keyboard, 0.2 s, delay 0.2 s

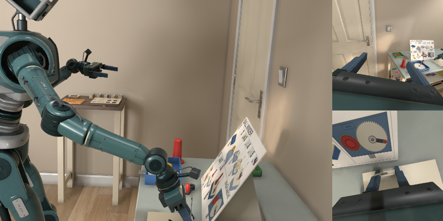R 98 535 990, 51 86 1, 0 1 -100, 39. L -267 217 1869, 96 7 -28, -28 17 -94, 110. Base. Camera 1363, 1 21 98, 100 -5 0

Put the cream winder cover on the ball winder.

R> a3 r21 w29 x13
